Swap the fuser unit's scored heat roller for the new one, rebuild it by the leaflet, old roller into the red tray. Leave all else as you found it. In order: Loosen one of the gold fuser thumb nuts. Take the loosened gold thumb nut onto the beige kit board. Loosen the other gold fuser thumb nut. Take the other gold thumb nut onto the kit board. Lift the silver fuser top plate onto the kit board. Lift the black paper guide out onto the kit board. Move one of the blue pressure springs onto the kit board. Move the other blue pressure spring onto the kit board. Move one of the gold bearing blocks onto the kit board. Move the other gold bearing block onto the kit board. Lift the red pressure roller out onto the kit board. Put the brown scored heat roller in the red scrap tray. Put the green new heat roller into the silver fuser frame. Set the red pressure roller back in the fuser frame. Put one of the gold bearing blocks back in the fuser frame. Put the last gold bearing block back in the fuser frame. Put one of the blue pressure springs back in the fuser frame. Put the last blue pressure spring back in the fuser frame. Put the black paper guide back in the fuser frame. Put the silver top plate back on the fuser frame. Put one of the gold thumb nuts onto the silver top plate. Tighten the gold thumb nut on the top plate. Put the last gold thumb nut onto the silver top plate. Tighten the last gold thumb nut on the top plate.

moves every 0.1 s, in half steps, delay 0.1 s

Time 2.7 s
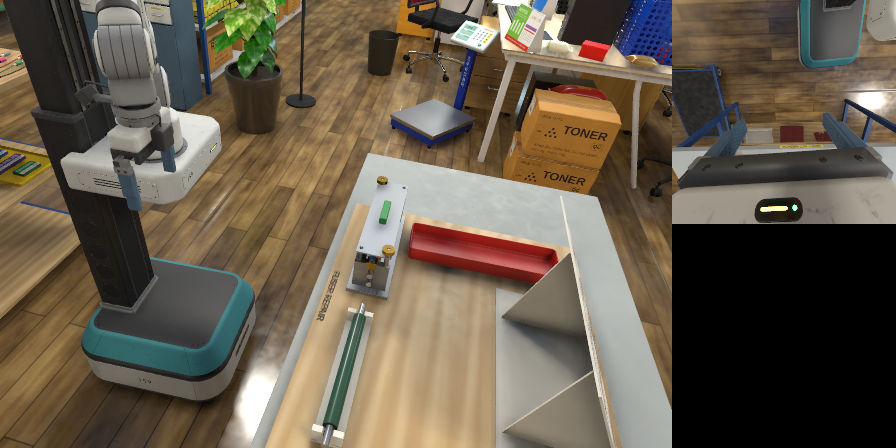C539 R429621417499600501518499598110e400524496

hold
B500500498
B502500493
B504500484
B505500473
B507500463
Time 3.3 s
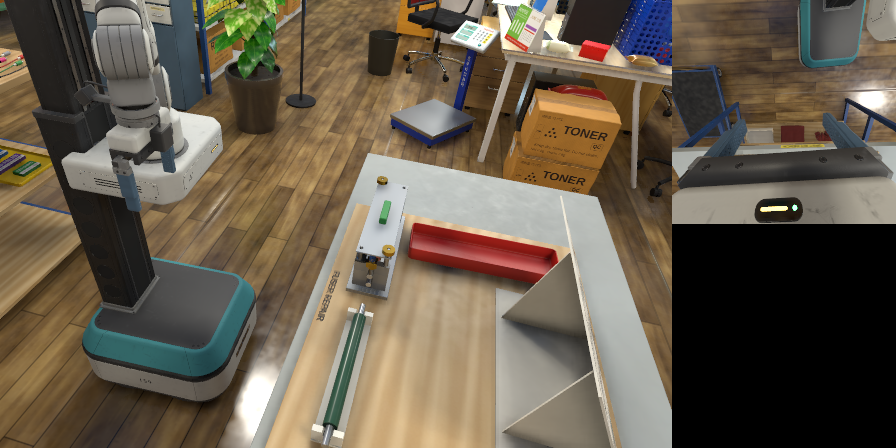C539 R428621416499600501521499598110e401524495

R497500500 B509499453
B511499443
R499500499 B512499434
B514499426
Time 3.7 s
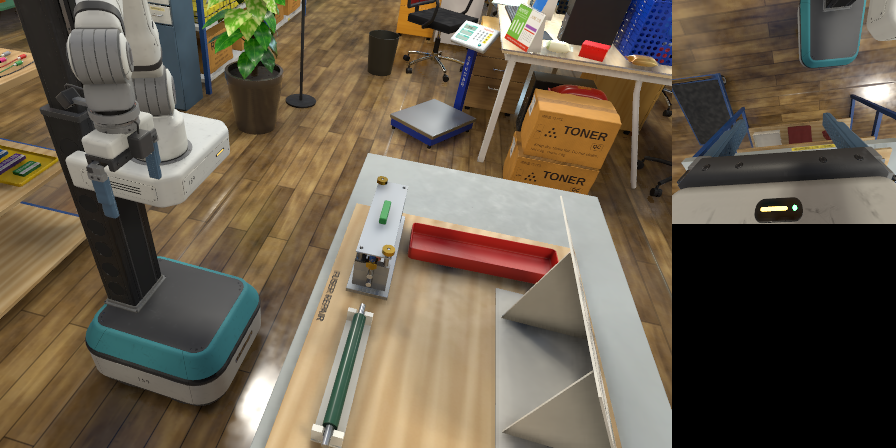C539 R422621411499600501529499596110e401524493

B515498419
B517498409
B518498401
R499500499 B519497395
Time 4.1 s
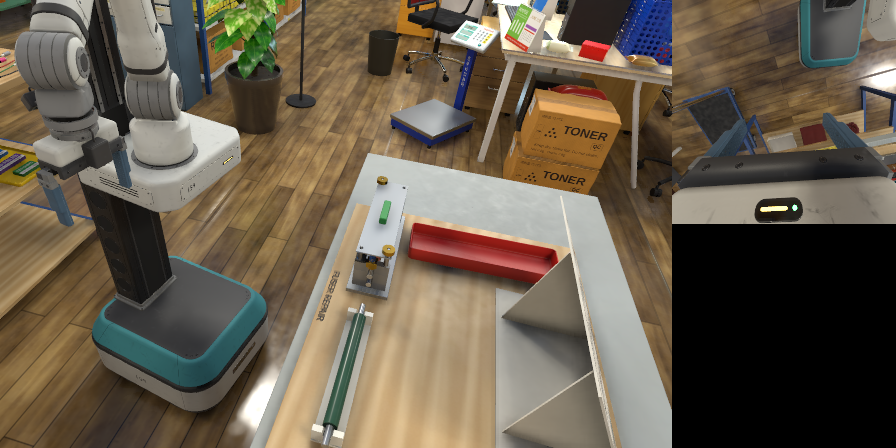C539 R406621402500600501547499588110e402524486

B519497391
R497498503500502500500 B520496388
B523493387
B522495389
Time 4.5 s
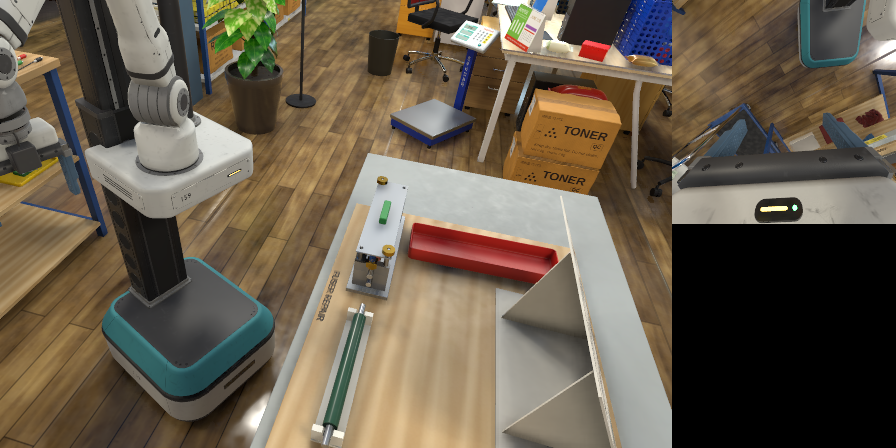C539 R386620397500600500566500575110e401524481

R503502500 B519498389
B522492390
B523491400
B519498410
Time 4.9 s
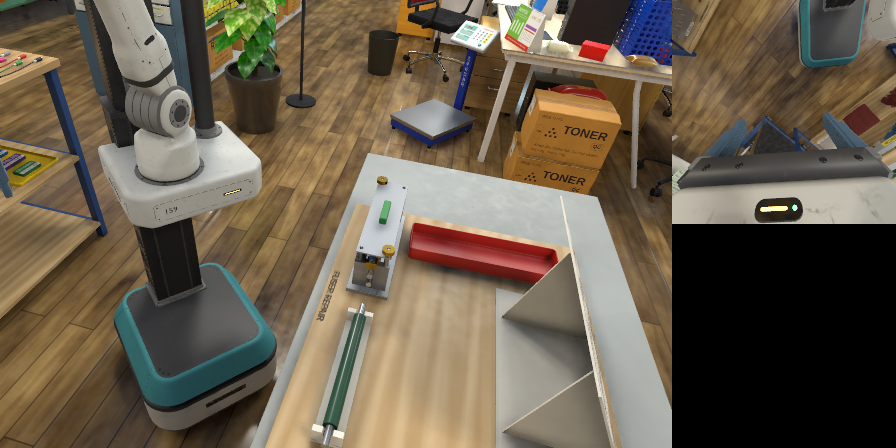C539 R357623394501600502585498552110e397524471

B518496406
B519491412
B516495417
B516495417
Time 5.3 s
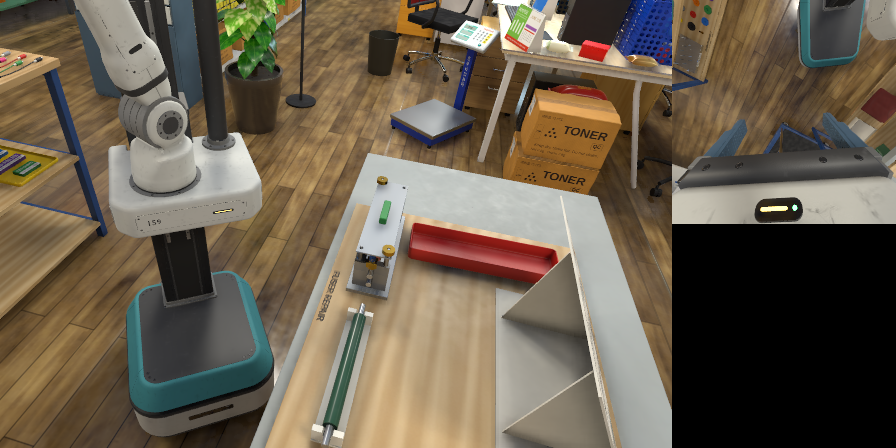C539 R336622403501600502596499529110e393524466

B517490427
B515492436
R504500501500498500500 B512495439
R507490510 B514491447
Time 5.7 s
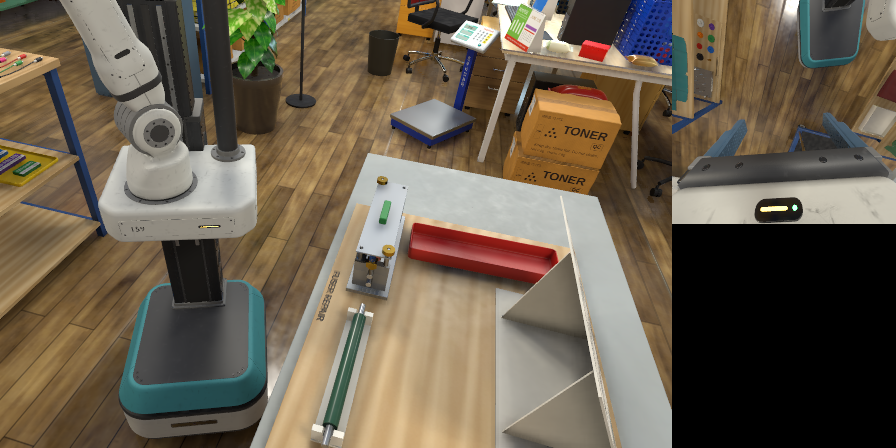C539 R321620414500600500600500509110e388524462

B511491455
B507494461
R509492508 B505492465
B503490473
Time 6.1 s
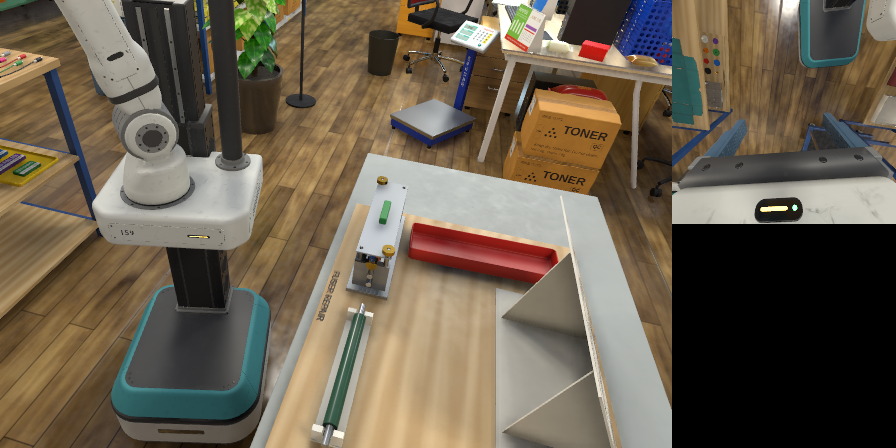C539 R313621417501600500600500499110e385524459

B501491476
B500491482
R503500500 B499490492
B499490500
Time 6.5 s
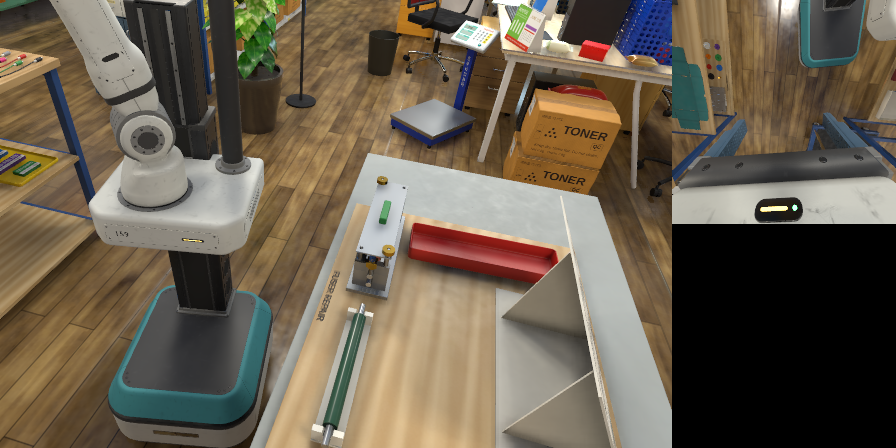C539 R310621419501600501600499495110e384524459

B501490509
B503490519
B504490533
R500500497 B506491548
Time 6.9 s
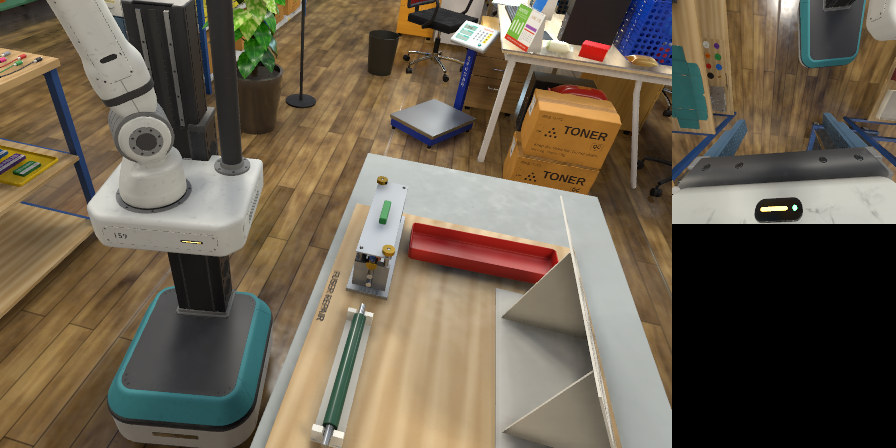C539 R310621417501600501600499496110e384524458

B508491560
R500500497 B510491572
B512491584
B514492594
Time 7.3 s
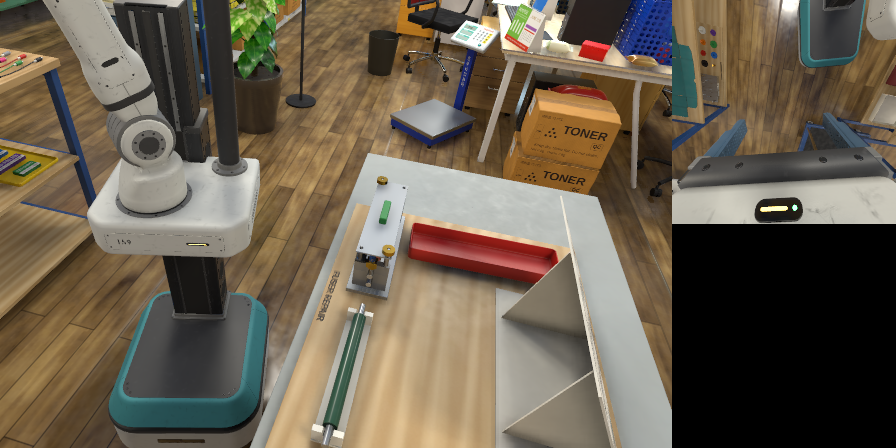C539 R318621402501600501600499507110e388524450

R501500499 B515493605
R503500497500498500500 B516494616
B517495625
R501500499 B518497631
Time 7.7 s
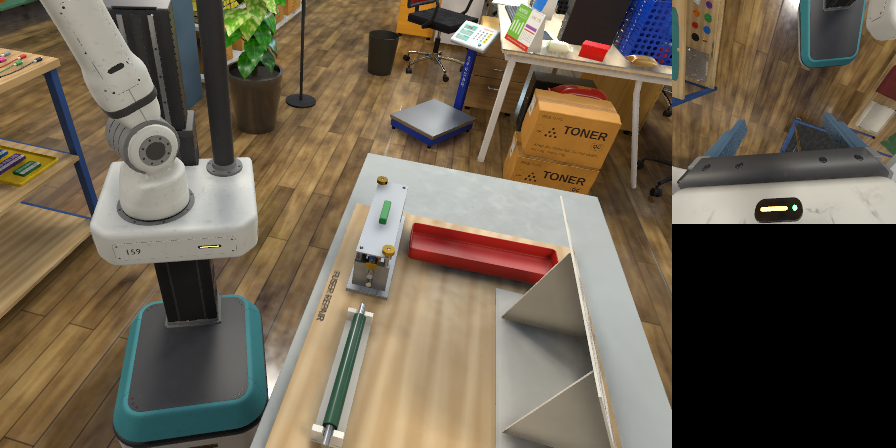C539 R335621380501600501597499525110e394524440

B518497637
B519498642
B522503640
B521501639
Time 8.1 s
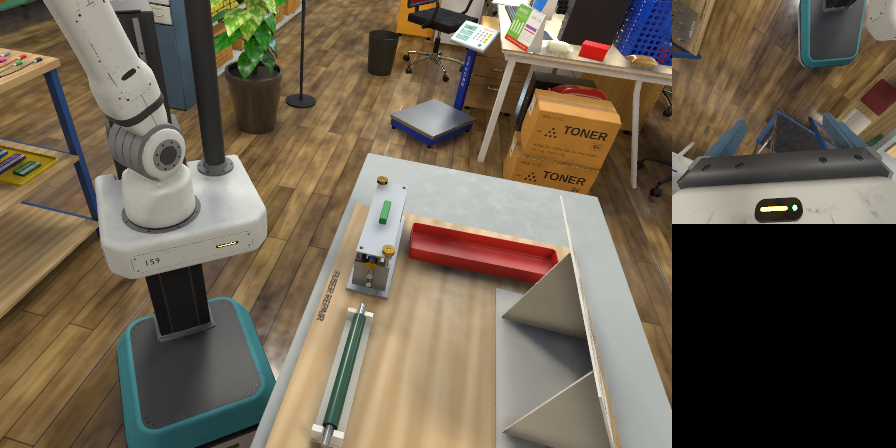C539 R359621360501600501589499546110e402524432

B519499638
B523506628
B522506623
B520502618
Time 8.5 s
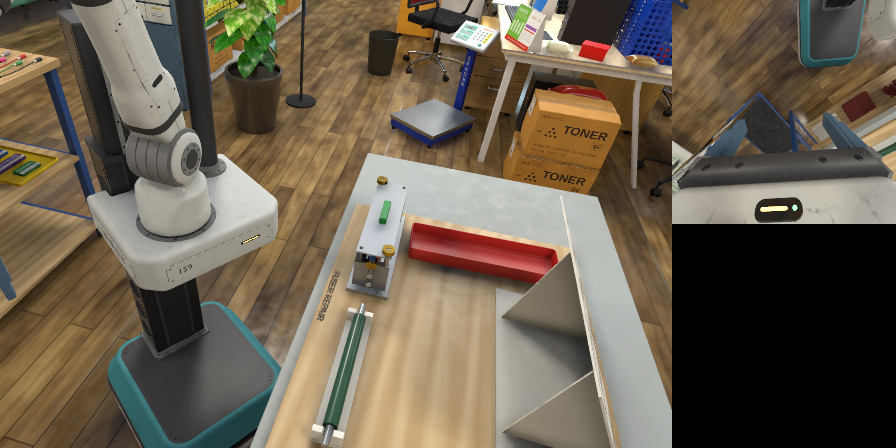C539 R398621342500600501573500569110e417524424

B523508609
B523509597
R509498503 B520503587
B520506586
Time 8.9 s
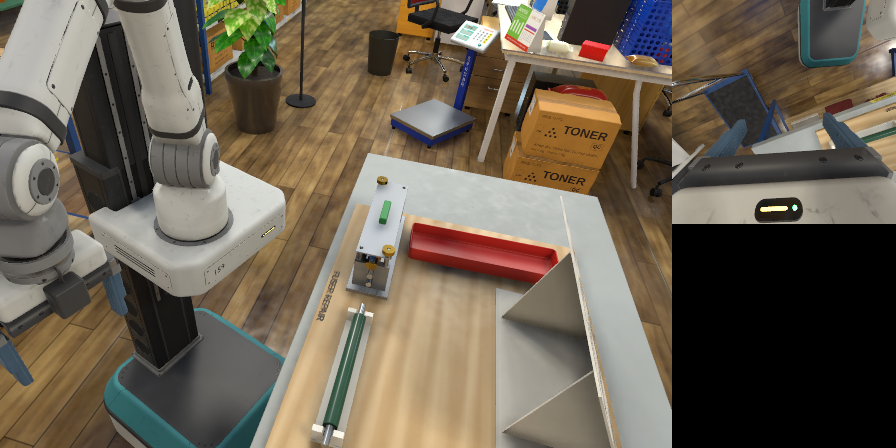C539 R437621334500600501549499587110e435524419

B518509576
B513504568
B512507562
R497500500 B512511549
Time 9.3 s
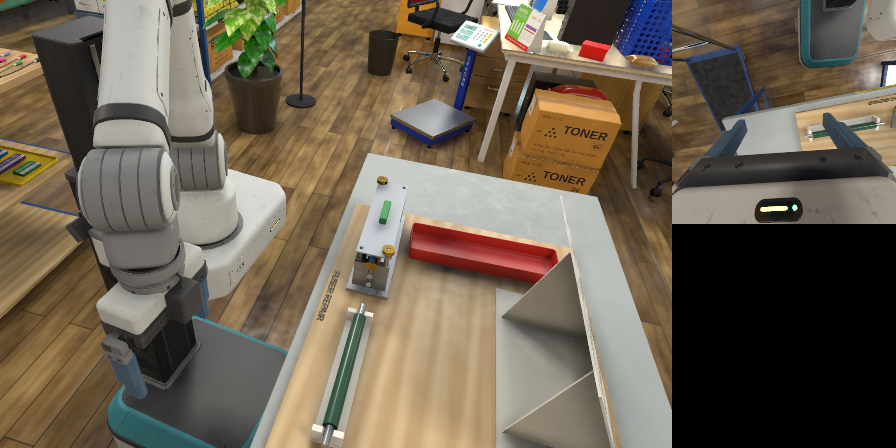C539 R464621335500600501532499595110e448524419

B509508542
R490502496500502500500 B507509536
B506511526
B503510520
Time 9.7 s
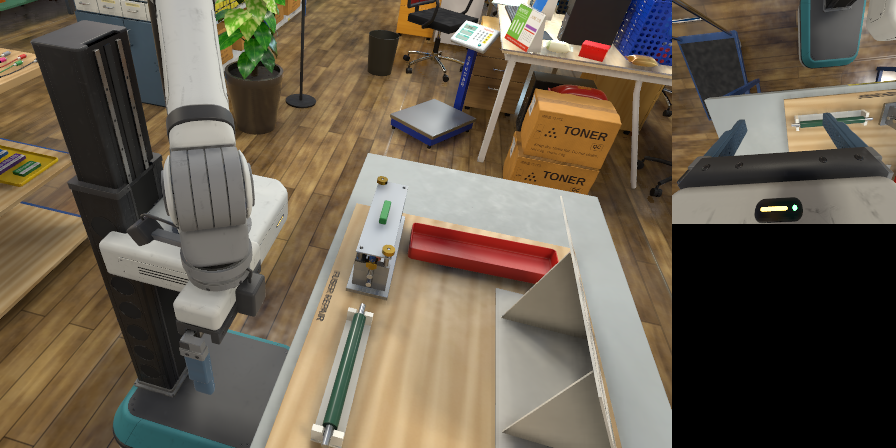C539 R479621339499600501524500597110e454524419

R497500497 B501510513
R493500496
hold
hold
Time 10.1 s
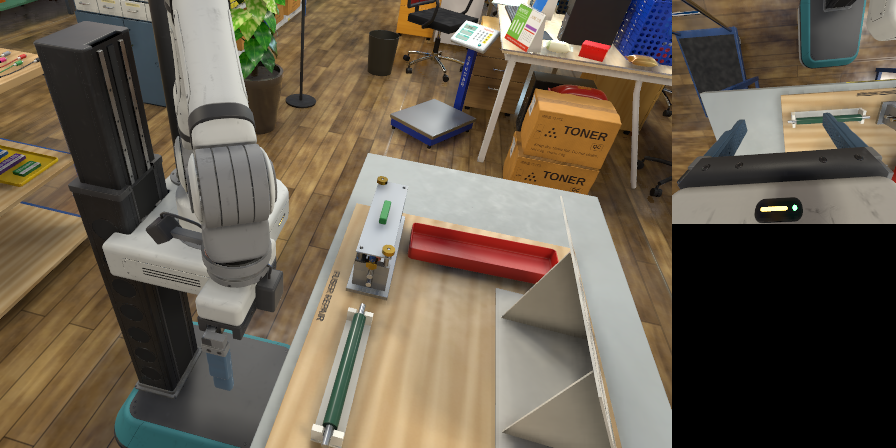C539 R481621339499600501522500597110e455524419

hold
hold
hold
hold
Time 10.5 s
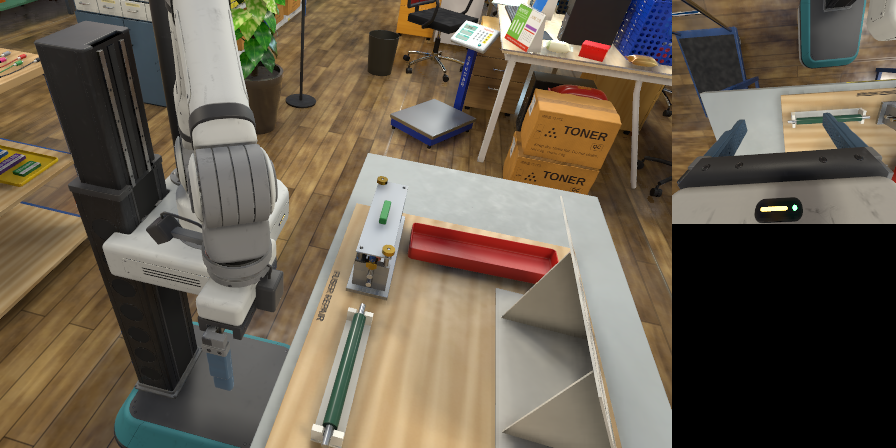C539 R481621339499600501522499597110e455524419

hold
hold
R529492508500520500460 B500500500
R560484518500542500460
R586476526500560500460
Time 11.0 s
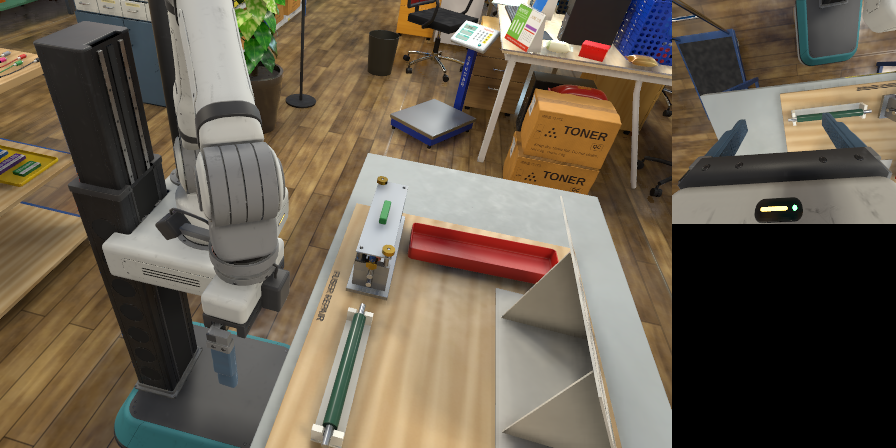C539 R486620341499600501536500593099e456524420

R594474528501568499460
R599472529500572497460
R600472531501574499460
R601472529501574499461
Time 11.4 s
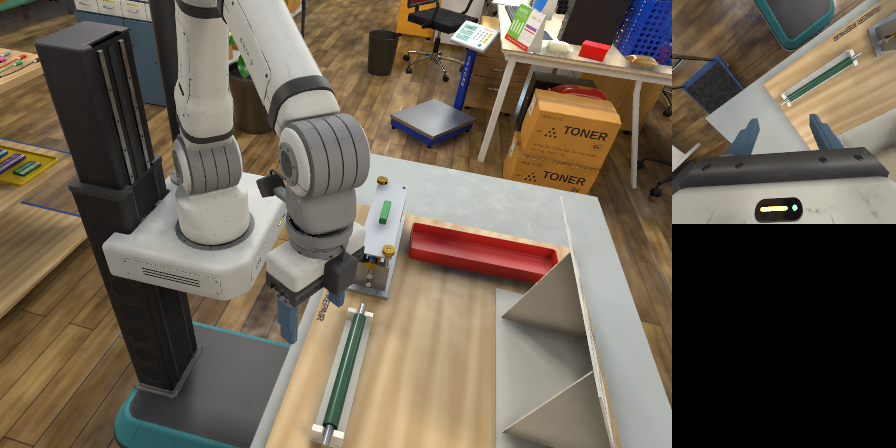C539 R507614347499600500577500564063e461524421

R601474529501572499500
R600476531501572499500
R600476531499574499500
R601480529499574499500
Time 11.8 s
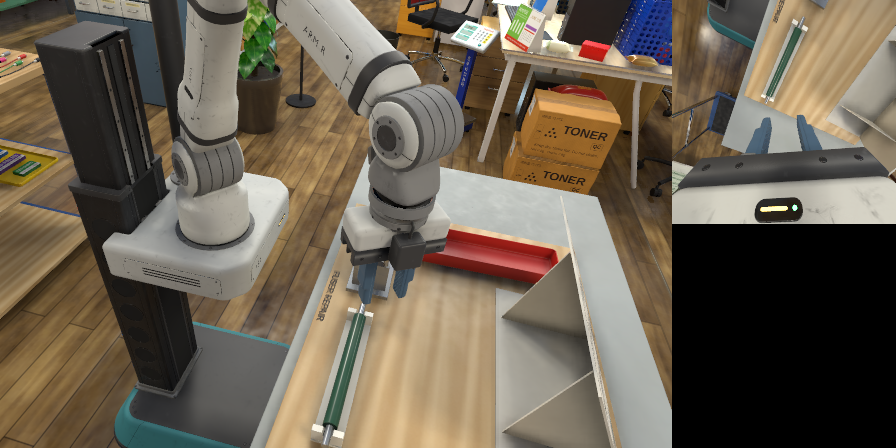C539 R528609353499600500599501516033e468526419

R604480529501574499500
R603484531501574499500
R603486531501574499500
R603490531500576497500
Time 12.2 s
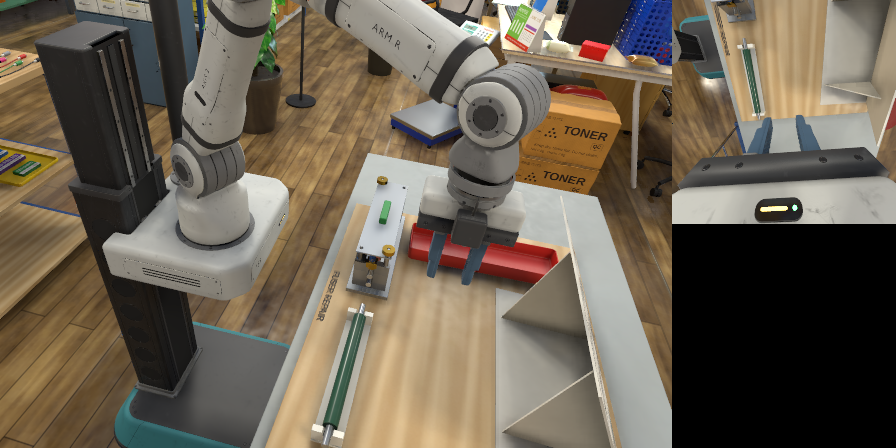C539 R547606358499600500595501470033e476528417

R601492529500576497500
R601494529501576499500
R603494531501576499500
R603498531501576499500
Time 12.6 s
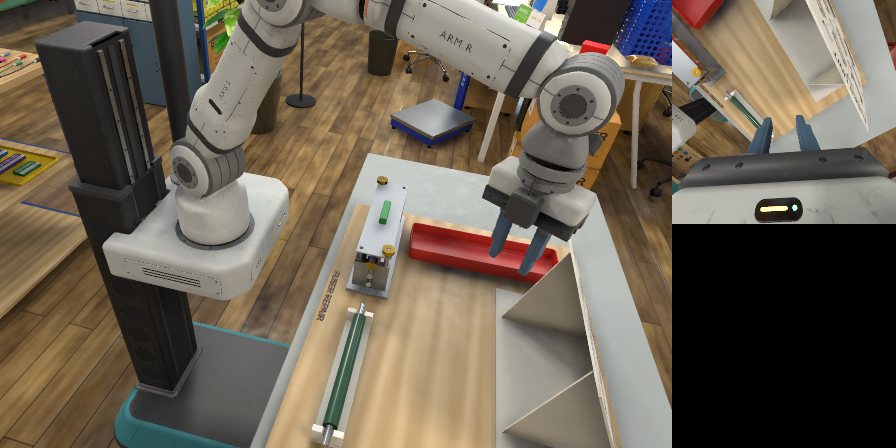C539 R568604364499600500565500424033e489534415

R603500531501576499500
R603502531501576499500
R600502531500574500500
R586502526500562500500
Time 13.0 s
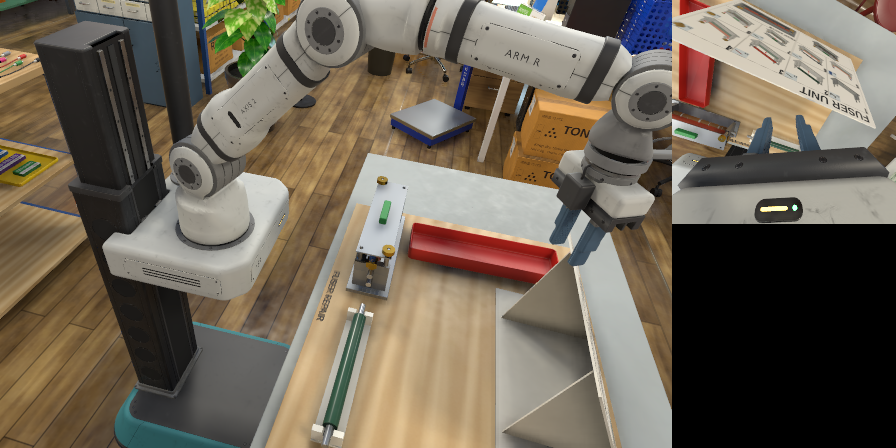C539 R593604371499600500510500400033e509549412

R564502519500548497500
R534502510500528497500
hold
hold
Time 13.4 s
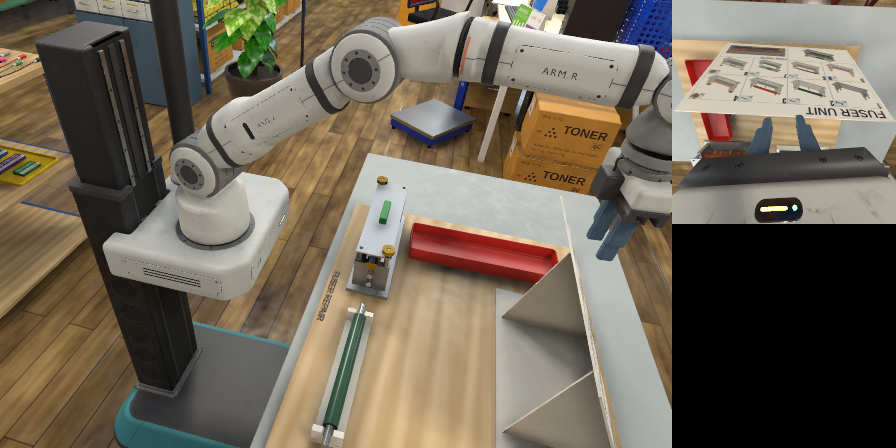C539 R601604374500600500487500401033e517556411

hold
hold
R489504509500488500500
R472512521500476500500
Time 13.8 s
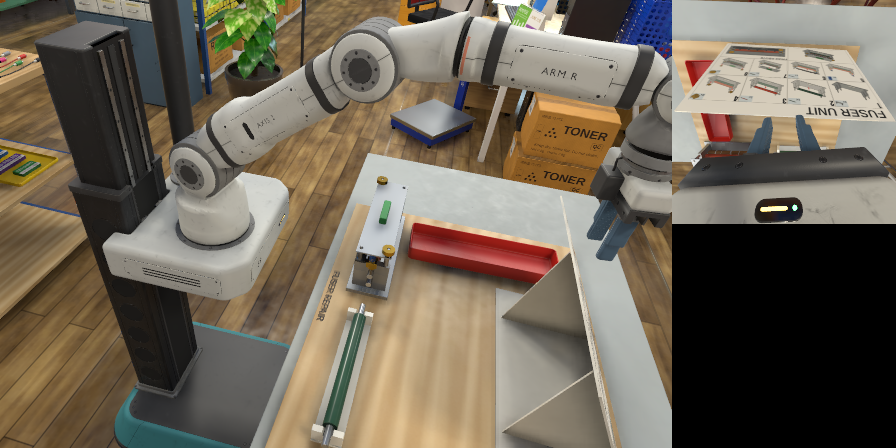C539 R601605374500600500490500401033e516555412

R447524538500468500500
R429532549500466500500
R420538556500464500500
R418538558500466500500
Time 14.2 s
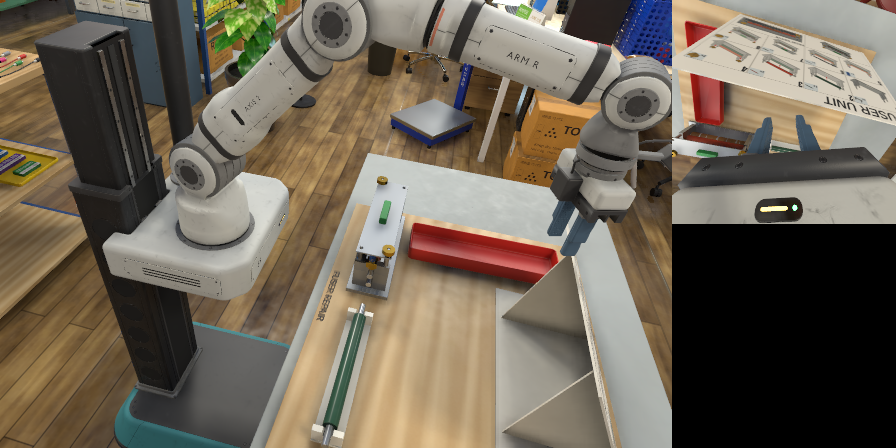C539 R588611384500600500514500401033e502541419

R417540559500466500500
R417540559500468500500
R417542559500468500500
R418542558499468501500
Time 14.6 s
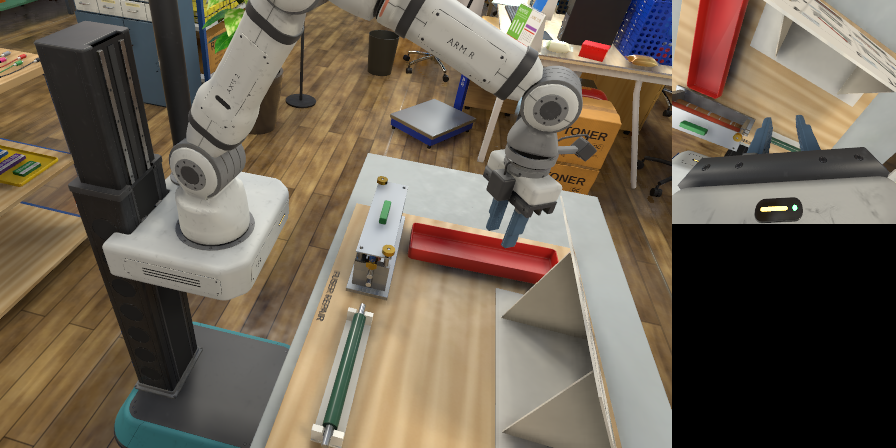C539 R573619395501600500534500406033e491532426

R418544558500468503500
R420544559501468501500
R421544558501468501500
R420544556500468500500
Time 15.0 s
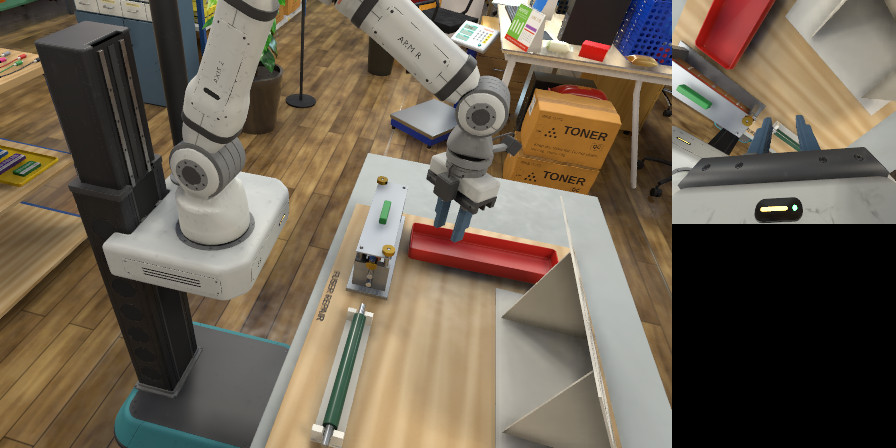C539 R556628407500600500556500417033e479526432

R423548556500466500500
R428548550500466500500
R446542540501468501500
R464534527501474501500
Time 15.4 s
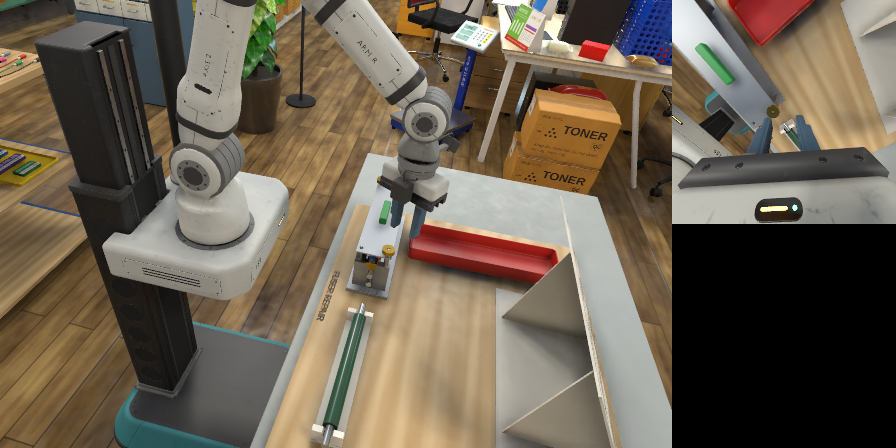C539 R540638418501600500574499433033e469523437

R483520512500486500500
hold
R500500500
R500500500501500501500
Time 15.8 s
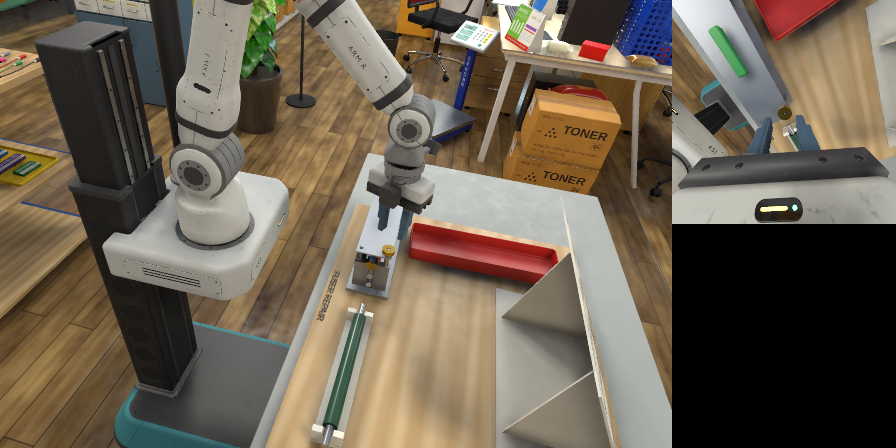C539 R537641420501600500580499440033e467523438

hold
hold
R500514497
R500528494
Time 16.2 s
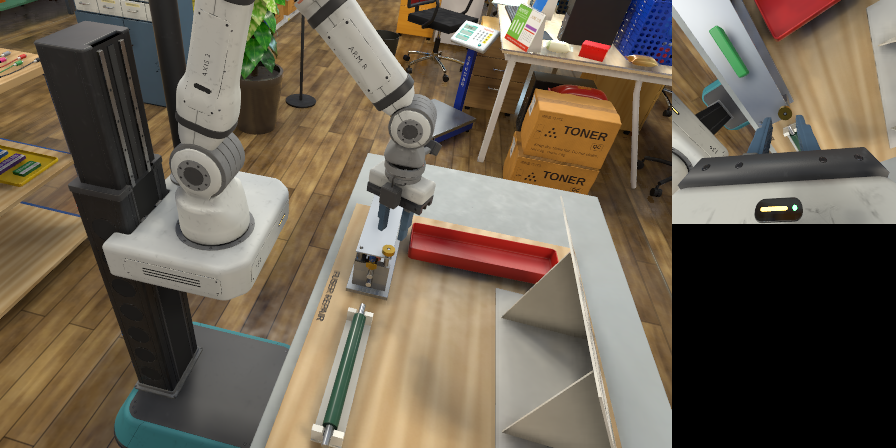C539 R537642420500600500580500440033e468523437

R498536493500498500500
R497536494
R497536497
R500534500
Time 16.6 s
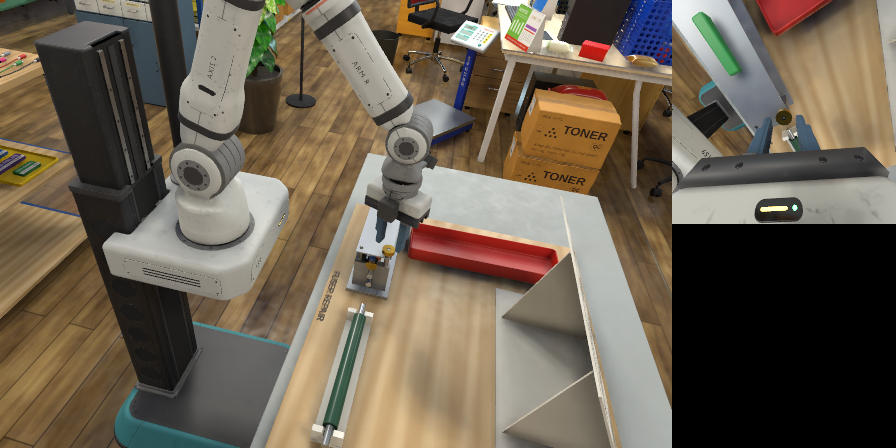C539 R536650419500600501581500441033e474524436

R501524501
R500512500499500499482
hold
hold
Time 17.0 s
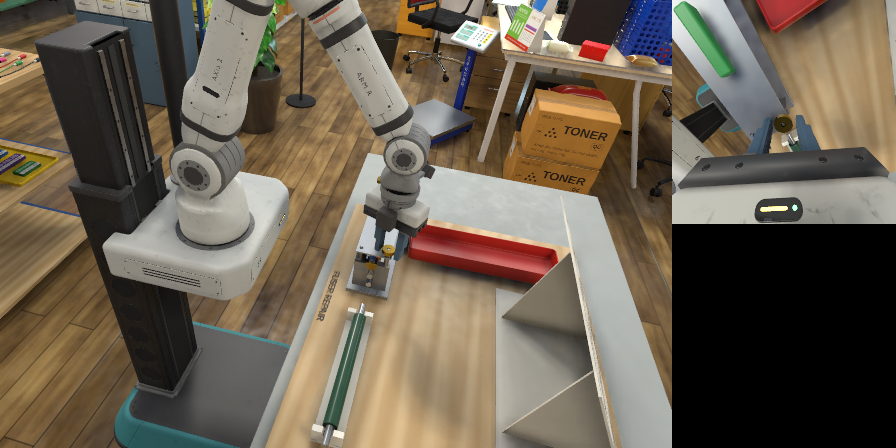C539 R536654419501600500581500441030e476525435

R500500500
hold
hold
R500500500500492500500
R500500500499452501490
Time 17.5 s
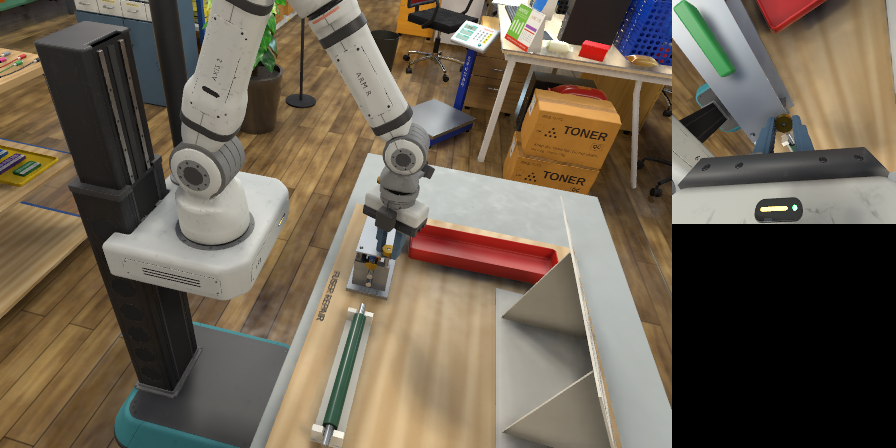C539 R536654419500600500581500441023e476525435

R500500500499406501500
R500500500499382501500
R500500500499380501500
R500500500497378500500
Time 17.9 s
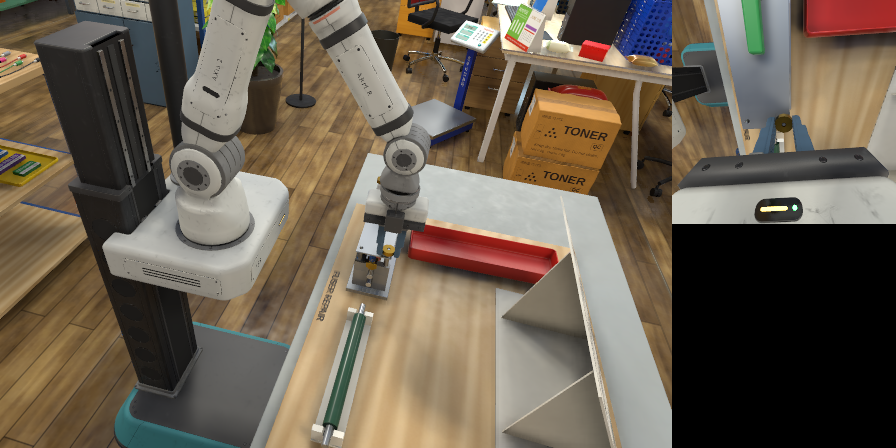C539 R536654419500600500600500492023e476525435

R499500501497378500500
R497500500499378501500
R497500500499378501500
R497500500499378501500
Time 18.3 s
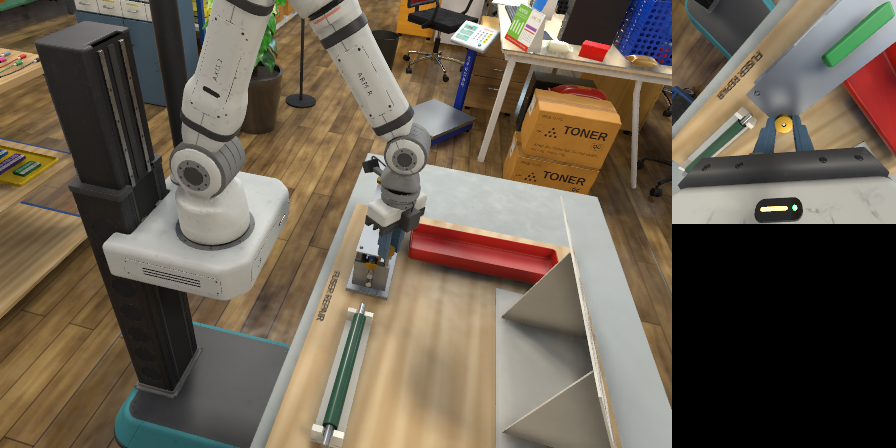C539 R537654419500600500561500579023e476525435

R497500500497378500500
R496500499497378500500
R497500497497378500500
R497500497497378500500
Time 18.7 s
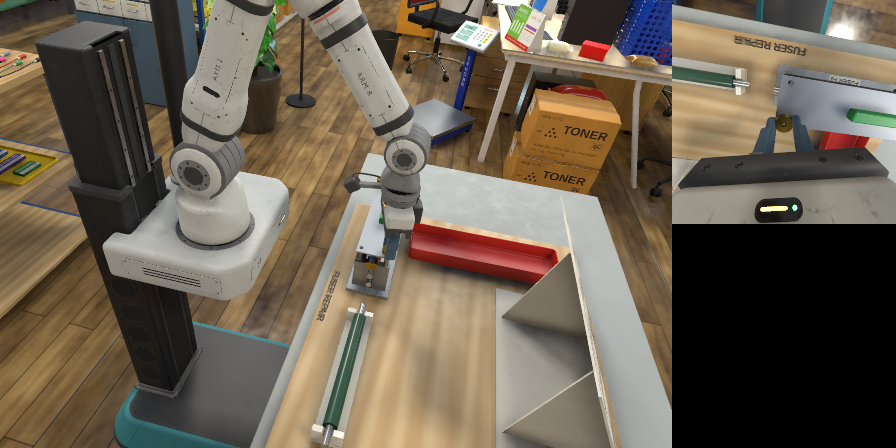C539 R537653420501600501489499599023e476525435

R497500497497378500500
R497500497497378500500
R498500496496378499500
R498500496496378499500
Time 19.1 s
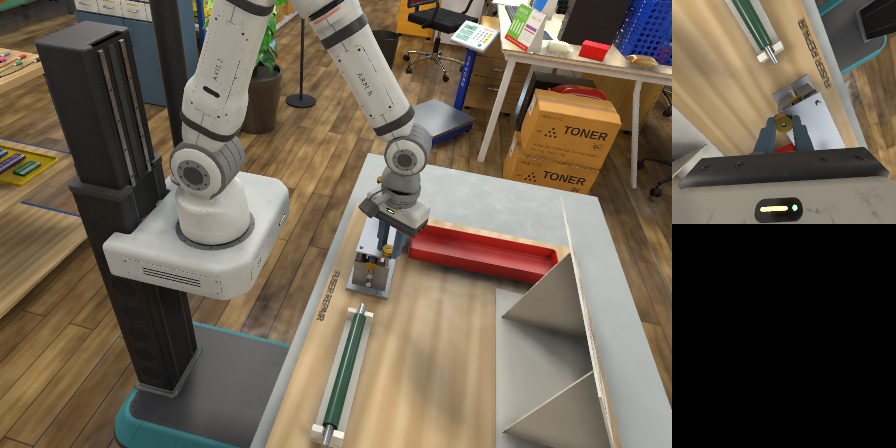C539 R537653420500600501411499545023e477525435

R498500496496378499500
R498500496497378497500
R500500494497378497500
R500500494499378499500
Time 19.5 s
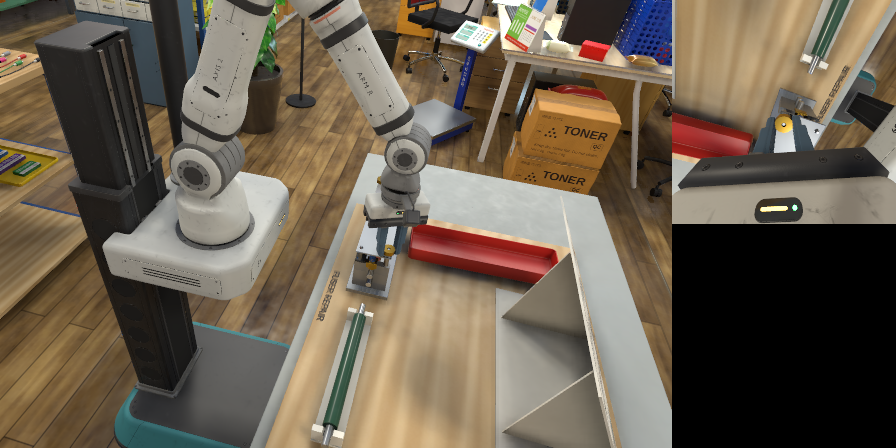C539 R536653420500600501408500460023e476525435

R501500496499386499500
R501500496499426499500
hold
hold
